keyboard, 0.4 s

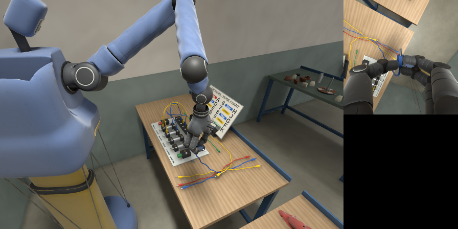R 104 557 546, 1 100 -1, -71 0 -70, 4, tips 0 -16 158, 15 13 160, -15 10 160. Base. Camera 1847, -1 57 82, 100 2 0

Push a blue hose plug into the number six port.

> d12 r78 w6 q29 x4
